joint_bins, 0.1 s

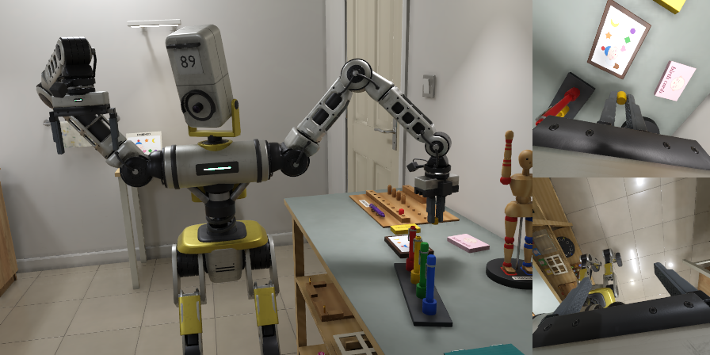R joints 8 139 27 102 -33 105 -151, 282 -289 397, 0 0 -100, 0 -100 0, 110. L joints -8 145 -59 100 -15 46 -44, 212 593 119, -1 1 -100, -19 98 1, 17. Torso joints 332. Base. Camera 1336 -9 559, -96 11 -24, 13 99 -5

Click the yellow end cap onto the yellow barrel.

128 128 128 127 128 129 128 255 130 130 143 131 118 134 149 1 127 128 128 128
